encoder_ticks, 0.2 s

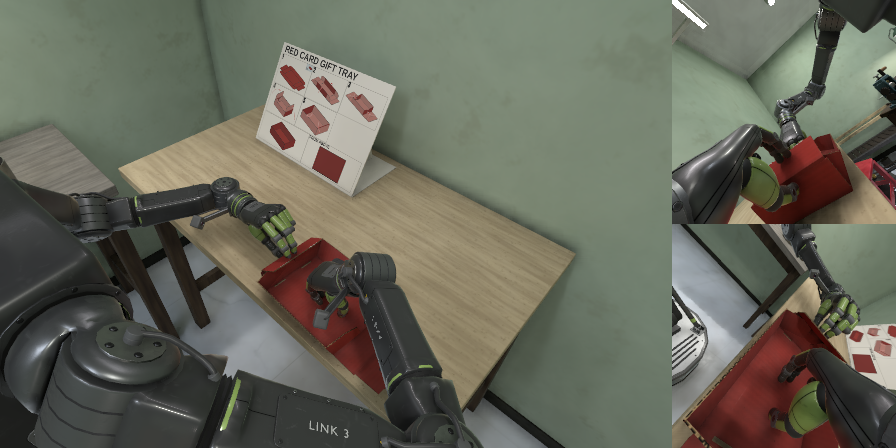R joints 51 54 -70 108 -97 52 135, 416 -149 836, 14 -2 -99, 7 100 -1, 41, tips 15 19 124, 22 70 123, 6 81 125, -10 41 65, -21 40 58. L joints 31 25 -43 77 131 -64 -94, 430 -14 889, -6 -81 -58, 6 58 -81, 36, tips 15 -21 125, 23 -71 126, 6 -71 125, -10 -40 66, -21 -40 59. Torso joints 430. Base. Camera 36 -467 1538, 56 45 -69, 62 -78 0
2623,2665,1256,3280,949,2635,3587,41,15,19,124,22,70,123,6,81,125,-10,41,65,-21,40,58,2404,2332,1561,2926,3535,1316,977,36,15,-21,125,23,-71,126,6,-71,125,-10,-40,66,-21,-40,59,430,0,0,2048

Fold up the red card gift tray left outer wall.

2614,2662,1249,3269,942,2630,3580,52,15,13,125,23,80,125,6,80,125,-10,41,64,-21,40,58,2442,2358,1516,2961,3464,1356,1052,21,16,-30,124,23,-66,125,6,-68,125,-10,-40,64,-21,-40,58,430,0,0,2048
